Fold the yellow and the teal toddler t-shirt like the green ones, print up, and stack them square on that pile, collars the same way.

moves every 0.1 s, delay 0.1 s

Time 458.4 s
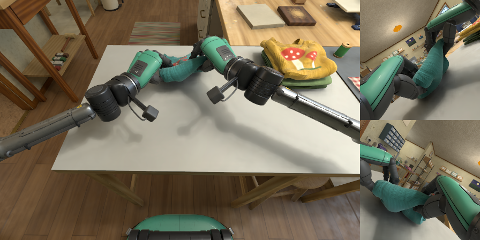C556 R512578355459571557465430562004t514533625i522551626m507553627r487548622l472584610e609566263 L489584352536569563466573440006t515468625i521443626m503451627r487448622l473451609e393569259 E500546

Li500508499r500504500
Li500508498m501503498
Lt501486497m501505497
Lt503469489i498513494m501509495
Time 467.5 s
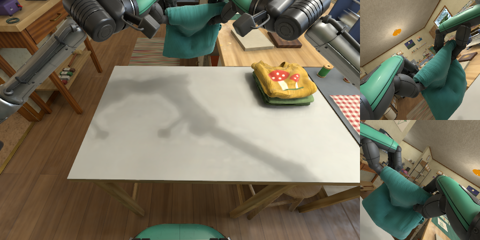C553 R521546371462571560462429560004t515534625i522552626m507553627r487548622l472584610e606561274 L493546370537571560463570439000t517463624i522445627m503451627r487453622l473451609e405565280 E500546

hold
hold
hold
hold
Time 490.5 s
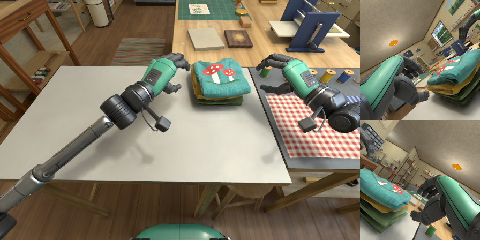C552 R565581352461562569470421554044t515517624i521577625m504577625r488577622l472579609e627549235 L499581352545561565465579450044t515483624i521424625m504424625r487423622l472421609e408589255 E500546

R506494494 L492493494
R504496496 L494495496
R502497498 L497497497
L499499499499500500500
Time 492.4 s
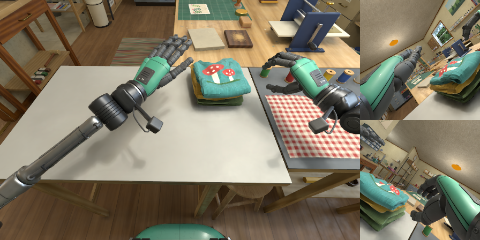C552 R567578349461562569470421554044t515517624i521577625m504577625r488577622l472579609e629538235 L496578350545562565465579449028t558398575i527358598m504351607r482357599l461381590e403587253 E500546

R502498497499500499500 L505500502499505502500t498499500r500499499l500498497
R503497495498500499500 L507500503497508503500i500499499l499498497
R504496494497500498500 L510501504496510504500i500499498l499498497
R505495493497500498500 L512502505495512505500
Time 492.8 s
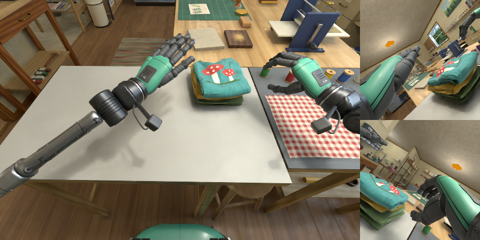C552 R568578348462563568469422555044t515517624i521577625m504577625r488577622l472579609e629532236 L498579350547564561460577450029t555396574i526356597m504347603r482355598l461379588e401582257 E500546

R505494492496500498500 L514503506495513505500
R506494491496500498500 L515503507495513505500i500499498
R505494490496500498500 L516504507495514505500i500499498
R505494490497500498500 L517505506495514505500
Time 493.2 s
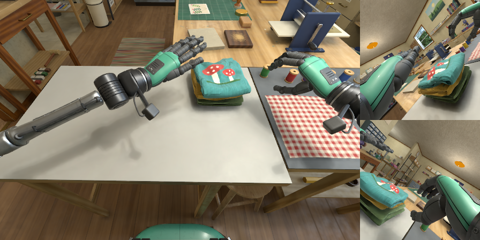C552 R570576345464567565467426559044t515517624i521577625m504577625r488577622l472579609e628518237 L504580353552571548447571454028t555396574i526358599m504347603r482355597l460380588e397567270 E500546

R505493490497500498500 L517505507495513505500i501498497
R504493490496499498500 L520506507495513506500
R504492489496500498500 L520507508497512507500
R505492488496500498500 L522509509498512507500
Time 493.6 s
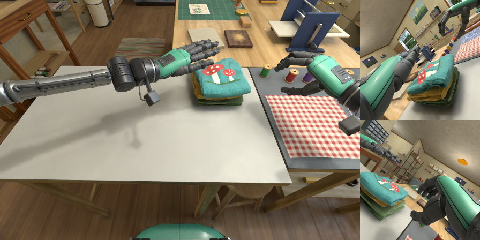C552 R572573341466571561465430562044t515517624i521577625m504577625r488577622l472579609e625507236 L512582355555577532434564461028t555396574i526359600m504347603r482355597l460380588e402541286 E500546

R505491487496500498500 L525512507497513507500
R504491487496499498500 L527513506497514507500
R504491487496500498500 L526514505498514507500
R504492488496500498500 L523515504498513507500e548495511
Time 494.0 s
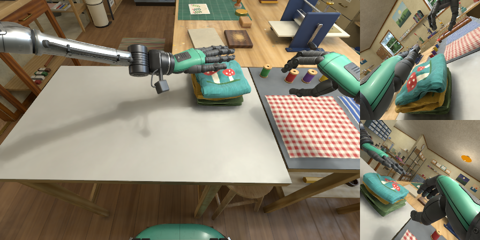C552 R574570336468575557463434566044t515517624i521577625m504577625r488577622l472579609e620497233 L523586358553582520423557472028t555396574i527359600m504347603r482355597l460380588e422520296 E500546

R504492489496500498500 L518516502498512506500e537506508
R503494490496500498500 L513519500498509504500e523517506
R502495492497500498500 L508521500500505502500e511521504
R501496494 L504517500500503500500e504519502
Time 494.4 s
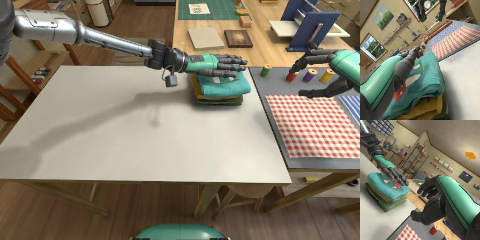C553 R576567331470579553462439569044t515517624i521577625m504577625r488577622l472579609e615488230 L531592358549587508415550485028t555396574i527359600m504347603r482355597l460380588e438521300 E500546

R500498496498499499500 L502514499e502516502
R500499498 L501508500
hold
hold
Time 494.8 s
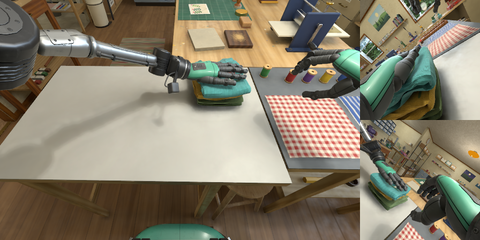C552 R576566329471581551460441571044t515517624i521577625m504577625r488577622l472579609e613486229 L532598358549587507414550487028t555396574i527359600m504347603r482355597l460380588e440527301 E500546

hold
hold
L500502500
L500504501
L500507501e498510500
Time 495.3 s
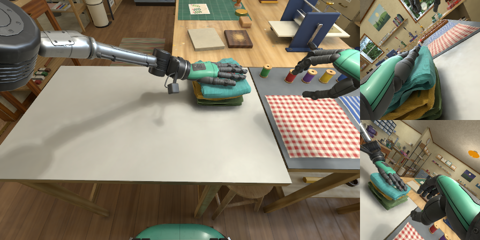C552 R576566329471581551460441571044t515517624i521577625m504577625r488577622l472579609e613485229 L532599358549587507414550487028t555396574i527359600m504347603r482355597l460380588e440528301 E500546

L500508501
L500511500
L501511500
L500512500e499515500
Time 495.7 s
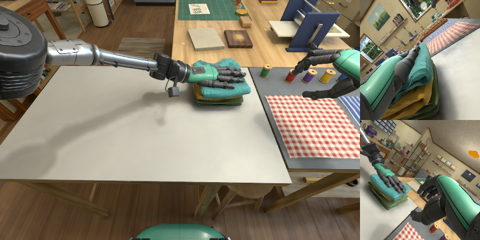C552 R576566329471581551460441571044t515517624i521577625m504577625r488577622l472579609e613486229 L532602359549587507414550487028t555396574i527359600m504347603r482355597l460380588e440531301 E500546

L500512500
L499512500500500500500l500497496
L500511499i500497496l500497496
L500509500i500497496l500497496e500511499
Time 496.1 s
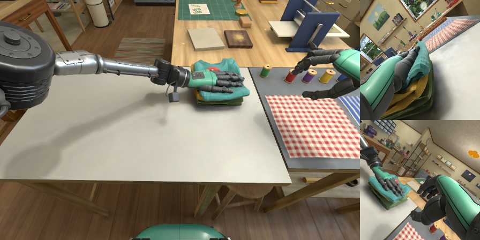C552 R576566329471581551460441571044t515517624i521577625m504577625r488577622l472579609e613486229 L532608359549587507414550487028t555396574i527359600m504347602r482355597l461379587e440537301 E500546

L500507500t501501501i500497495l499497495e499511500
L500506500i501496495l499497495
Li501497494r500501501l499497495
Li501497494l499498495
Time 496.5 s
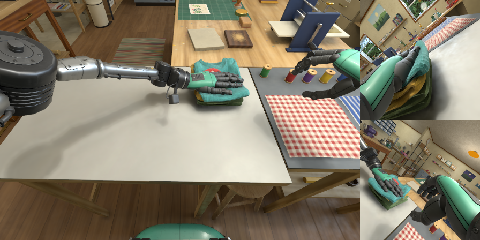C552 R576566329471581551460441571044t515517624i521577625m504577625r488577622l472579609e613486229 L532609359550586508414550487030t555396575i527356596m504347602r482354596l461376585e439540301 E500546

Li500498495r500501502l498497494
Li500497494l498497493
Li501497493r500502502l498497493
Lt501500500i501496492l499497493
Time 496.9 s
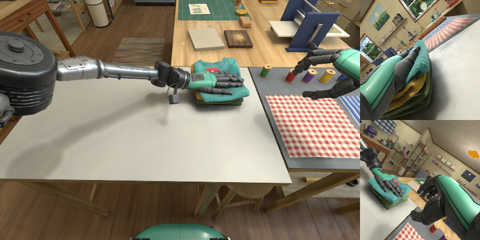C552 R576566329471581551460441571044t515517624i521577625m504577625r488577622l472579609e613485229 L532609359550586508414550487031t555396575i527354594m504347602r483354597l459374581e439540301 E500546

L500504499
L500505499i500502502r499501501l500501499
L500506500t501500500i499506509l501505507
L500506500500501500500i499506510l502507510
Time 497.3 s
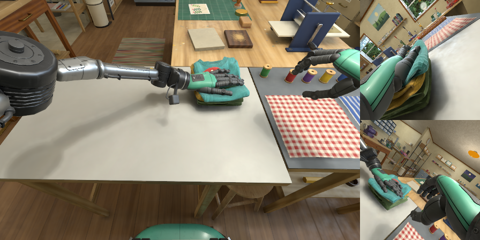C552 R576566329471581551460441571044t515517624i521577625m504577625r488577622l472579609e613485229 L532609359549587508414550487032t556396574i527352590m504346602r482355597l459373576e439540301 E500546

Ll501504508
Lt499500500i500502503l501502505
Ll501501503
Ll501502503
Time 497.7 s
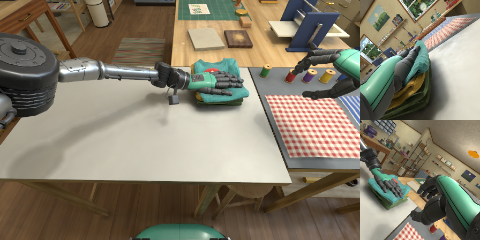C552 R576566329471581551460441571044t515517624i521577625m504577625r488577622l472579609e613485229 L532610359550586507415550488030t556396574i527356597m504346602r482355597l460376584e440541301 E500546

Lr500502502
Ll500502503
L500507499t501500501i499501501
L500509499
Lr500501501l500501500
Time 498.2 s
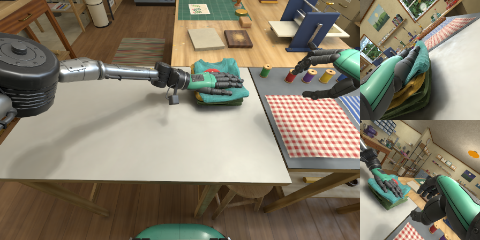C552 R576566329471581551460441571044t515517624i521577625m504577625r488577622l472579609e613486229 L532610359550586508415551488030t556396574i527356596m504346602r482356598l460377585e440541301 E500546

Lt500501501
Li500501502
hold
hold
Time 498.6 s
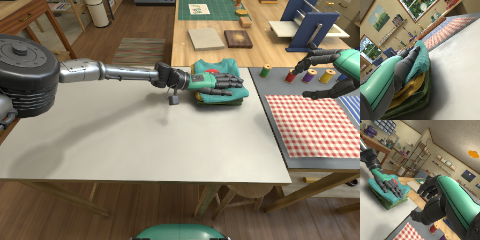C552 R576566329471581551460441571044t515517624i521577625m504577625r488577622l472579609e613486229 L532610359550586508415551488030t555396575i527356596m504346602r482355597l460378586e440541301 E500546

Lt501500500i500501501l500499498
Li500500499r500501501l500499498
Li500501500l500499497
Li500502502l500499497
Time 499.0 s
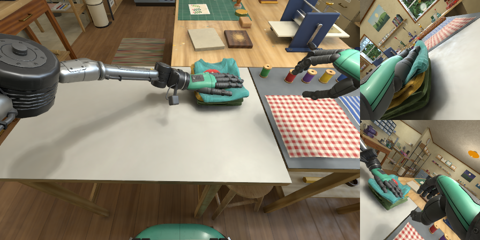C552 R576566329471581551460441571044t515517624i521577625m504577625r488577622l472579609e613486229 L532610359550586508415551488030t556396574i527356596m504346602r482355597l460378586e440541301 E500546

Ll500499496
Lr501501502l500498495
Lm500501501l500497494
Li500502502l500499497
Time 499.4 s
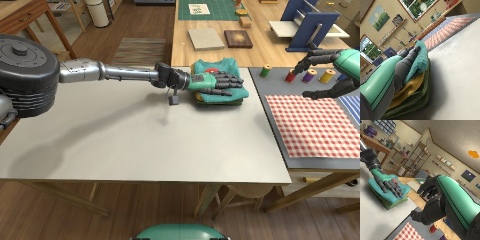C552 R576566329471581551460441570044t515517624i521577625m504577625r488577622l472579609e613486229 L532610359550586508415551488030t556396574i527356597m504346602r482355597l460375581e440541301 E500546

Ll500501500
Ll500502503
hold
Ll500502503
L500505500r500502502l500502503
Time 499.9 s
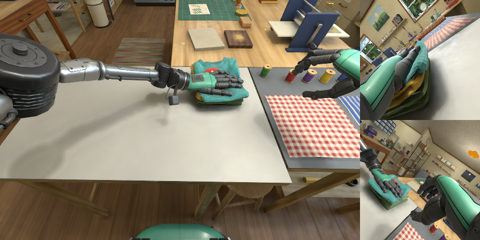C552 R576566329471581551460441570044t515517624i521577625m504577625r488577622l472579609e613485229 L532610359550586507414550488029t556396574i527357597m504347602r483355597l460375581e440541301 E500546

L500500500t500500501m501501500l500502504
L500494500l499500502
L500485500t500501501l500503504
L499476499500499501500m500499500l500502503
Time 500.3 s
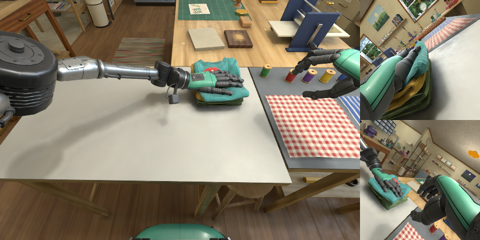C552 R576566329471581551460441571044t515517624i521577625m504577625r488577622l472579609e613485229 L532608359550586507414550488029t557397575i527357597m505348602r483356598l460376584e439539301 E500546

L498468498t499500500i500499500m499500501r499500500
R500499499 L497466497500499501500i500499499m499499500r500499499l500500499
L495468497499499502500t500499499i500499499l500500499
L492472496499498503500r500499499l500499499
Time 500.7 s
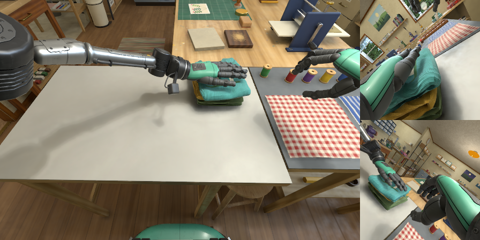C553 R576566329471581551460441571044t515517624i521577625m504577625r488577622l472579609e613485229 L532597358549587508414549487030t555397575i527356597m504347603r482356599l460378586e435530300 E500546

L488476495499497503500i500501500
L483479494499496504500i500501500
L477481493499495504500i500497496
L472483491499495505500
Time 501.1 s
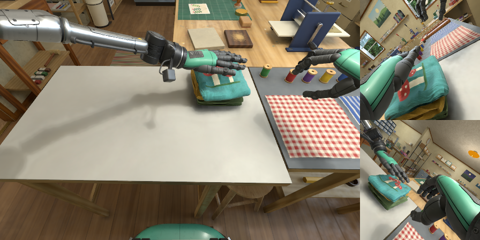C553 R576566329471581551460441571044t515517624i521577625m504577625r488577622l472579609e613485229 L527587356545589509413545483027t556396574i526361603m504346602r482355598l460377585e430519298 E500546

L468485489498496505500
L466486489498496504500
L464487488498496504500
L465488488499495505500
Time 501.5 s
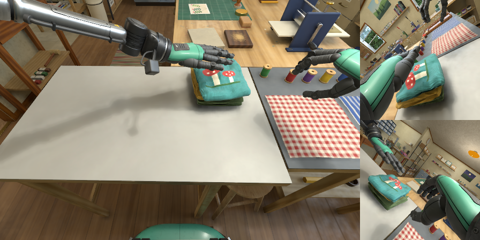C552 R576566329471581551460441571044t515517624i521577625m504577625r488577622l472579609e613485229 L515580352539592510411540476028t556396574i526360601m504346602r482355598l460377585e421508292 E500546

L467489487499495505500
L469490487498496505500
L469491488498496505500
L470491488498495504500
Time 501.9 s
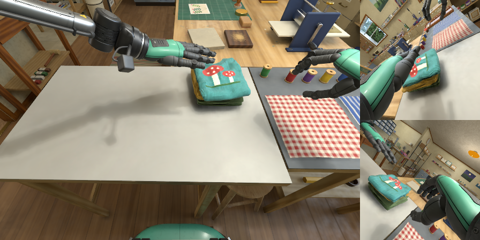C552 R576566329471581551460441571044t515517624i521577625m504577625r488577622l472579609e613485229 L501576347532594511411534470028t556396574i526360601m504346602r482355598l460377585e412499284 E500546

L471491487498494504500
L471492486498494505500
L471492486498495505500
L471494487498495505500
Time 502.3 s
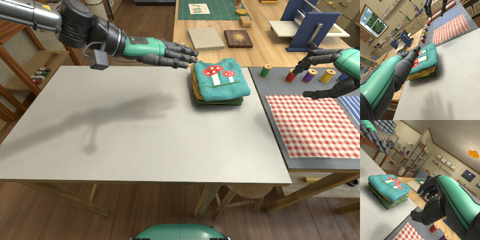C553 R576566329471581551460441571044t515517624i521577625m504577625r488577622l472579609e613485229 L488572342526596511412528462028t556396574i526360601m504346602r482355598l460377585e405493274 E500546

L473495487498495504500
L477496489498496504500
L483497491498497503500
L489498494499498502500
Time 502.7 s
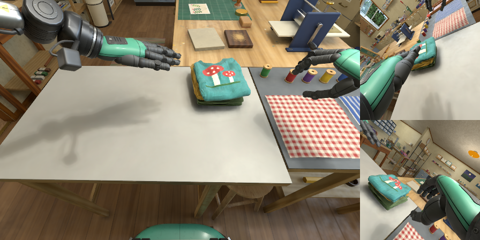C552 R576566329471581551460441571044t515517624i521577625m504577625r488577622l472579609e613485229 L477570337520597511413523456028t556396574i526360601m504346602r482355598l460377585e394496265 E500546

L494500497
hold
hold
hold
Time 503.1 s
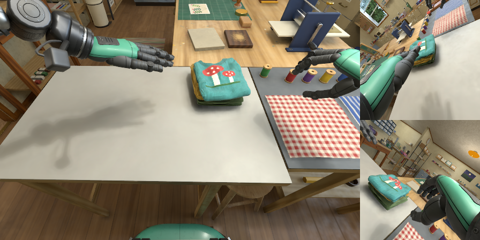C552 R576566329471581551460441571044t515517624i521577625m504577625r488577622l472579609e613485229 L474570335519598510414521454028t556396574i526360601m504346602r482355598l460377585e391498263 E500546

hold
hold
hold
hold
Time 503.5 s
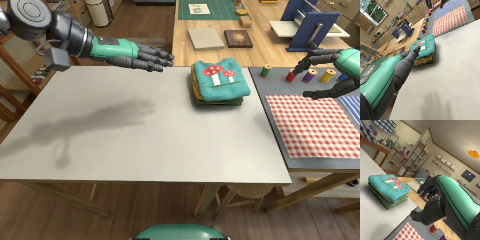C552 R576566329471581551460441571044t515517624i521577625m504577625r488577622l472579609e613485229 L474570335518598510414521454028t556396574i526360601m504346602r482355598l460377585e391498263 E500546

hold
hold
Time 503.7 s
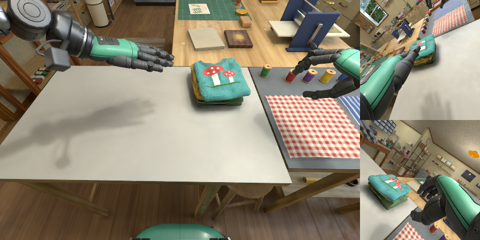C552 R576566329471581551460441571044t515517624i521577625m504577625r488577622l472579609e613485229 L474570335518598510414521454028t556396574i526360601m504346602r482355598l460377585e391498263 E500546

hold
L500499500
done
